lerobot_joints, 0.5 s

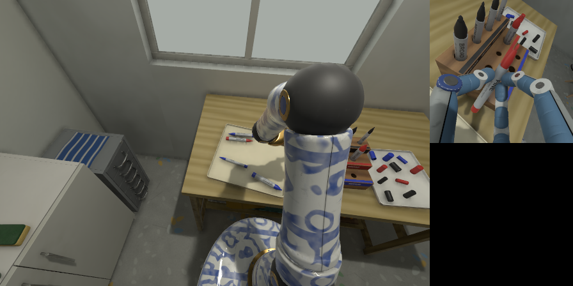R joints -19 26 -10 127 -78 57 -116, 479 -144 190, 25 -83 -49, -97 -23 -11, 9, tips 0 -19 146, 6 5 145, -9 6 144. Torso joints 533. Base. Camera 14 161 751, 61 8 -79, 13 -99 0
{"j1.pos": -19.5, "j2.pos": 25.5, "j3.pos": -10.4, "j4.pos": 126.7, "j5.pos": -78.1, "j6.pos": 57.1, "j7.pos": -115.9, "grip.pos": 6, "thumb_x.pos": 0.0, "thumb_y.pos": -18.6, "thumb_z.pos": 146.4, "index_x.pos": 5.7, "index_y.pos": 5.2, "index_z.pos": 145.4, "middle_x.pos": -9.3, "middle_y.pos": 5.6, "middle_z.pos": 144.5, "t1.pos": 533.4, "forward.pos": 0.0, "left.pos": 0.0, "turn_left.pos": 0.0}

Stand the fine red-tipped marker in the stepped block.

{"j1.pos": -17.6, "j2.pos": 41.9, "j3.pos": -20.2, "j4.pos": 126.6, "j5.pos": -103.2, "j6.pos": 65.7, "j7.pos": -96.7, "grip.pos": 0, "thumb_x.pos": 0.0, "thumb_y.pos": -14.8, "thumb_z.pos": 145.0, "index_x.pos": 3.2, "index_y.pos": 1.8, "index_z.pos": 143.5, "middle_x.pos": -8.2, "middle_y.pos": 4.8, "middle_z.pos": 143.9, "t1.pos": 533.3, "forward.pos": -0.1, "left.pos": 0.1, "turn_left.pos": 0.0}
